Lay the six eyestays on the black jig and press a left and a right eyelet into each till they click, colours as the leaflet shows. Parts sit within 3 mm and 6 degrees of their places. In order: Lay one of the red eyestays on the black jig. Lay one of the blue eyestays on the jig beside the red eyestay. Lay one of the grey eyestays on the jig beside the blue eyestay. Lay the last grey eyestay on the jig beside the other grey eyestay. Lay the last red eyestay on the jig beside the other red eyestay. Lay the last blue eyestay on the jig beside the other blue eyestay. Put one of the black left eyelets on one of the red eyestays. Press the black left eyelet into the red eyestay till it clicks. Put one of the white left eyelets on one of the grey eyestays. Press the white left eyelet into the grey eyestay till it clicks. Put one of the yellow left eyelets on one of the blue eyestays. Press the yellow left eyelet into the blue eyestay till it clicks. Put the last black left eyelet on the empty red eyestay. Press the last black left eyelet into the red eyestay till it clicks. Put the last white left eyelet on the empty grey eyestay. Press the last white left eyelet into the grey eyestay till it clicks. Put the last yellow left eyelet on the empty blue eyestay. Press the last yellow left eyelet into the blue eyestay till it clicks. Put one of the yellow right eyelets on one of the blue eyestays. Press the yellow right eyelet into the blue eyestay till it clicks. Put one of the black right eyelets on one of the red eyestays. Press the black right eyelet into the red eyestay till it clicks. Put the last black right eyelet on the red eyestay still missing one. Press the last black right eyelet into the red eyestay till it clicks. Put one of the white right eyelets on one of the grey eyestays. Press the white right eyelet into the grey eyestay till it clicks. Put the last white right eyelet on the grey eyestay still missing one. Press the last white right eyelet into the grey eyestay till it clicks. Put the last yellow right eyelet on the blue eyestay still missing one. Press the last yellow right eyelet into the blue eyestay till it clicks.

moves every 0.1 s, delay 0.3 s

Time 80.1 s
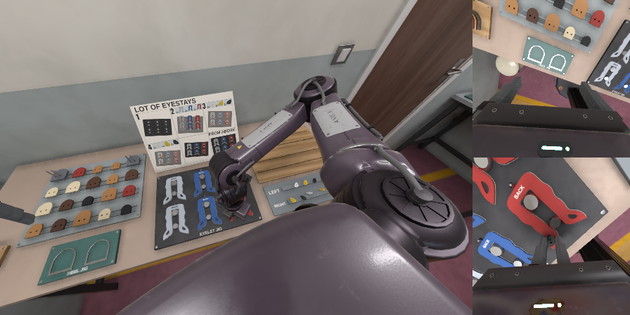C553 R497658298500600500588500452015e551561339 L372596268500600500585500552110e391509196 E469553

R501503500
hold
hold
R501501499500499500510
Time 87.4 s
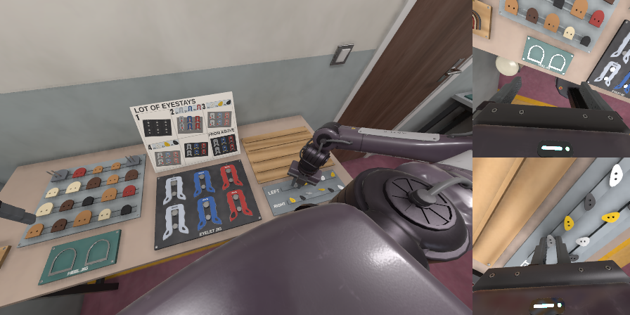C553 R565660330500600500588500453016e616556289 L371597268500600500585500552110e390509197 E469553

R461486485
R453493482
R450497481
R449499481
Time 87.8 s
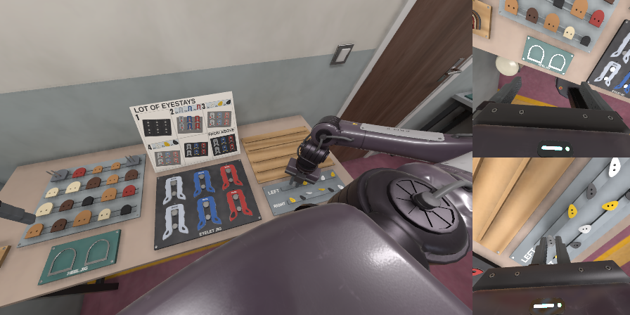C553 R558652327500600501588500453015e616557290 L371596268500600500585500552110e390509197 E469553

R450500480
R450499479e449498552
R449499480e442498548
R449499481e436501541
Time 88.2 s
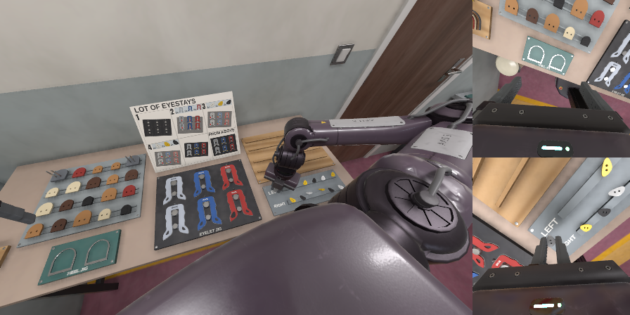C553 R537650319501600500588500453015e605556310 L371596268500600500585500552110e390509197 E469553

R449500480e433503533
R450499480e431497526
R450498480e429491518
R450499479e430489509 Le500499502
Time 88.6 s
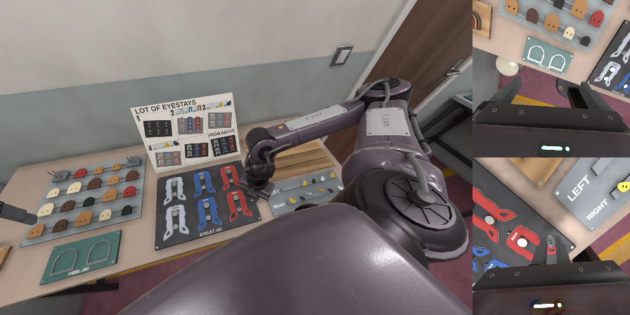C553 R514651311501600500588500453015e579557331 L371597268500600500585500552110e390510196 E469553

R450499480500500501500e432491501
R451500480e439497495
R451500481e444502490
R451499481
